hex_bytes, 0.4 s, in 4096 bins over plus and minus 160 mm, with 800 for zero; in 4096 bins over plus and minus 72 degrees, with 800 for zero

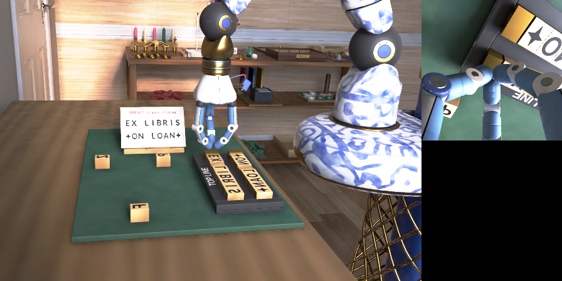R 18 310 922, 0 100 0, 20 0 -98, 3, tips 0 -8 146, 9 5 145, -9 5 145. Base. Camera 377, 1 32 95, 100 -5 0

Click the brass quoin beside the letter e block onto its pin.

7FC7F9842800800800FFF8008207EE7D87E87E582E7E77E4800800800
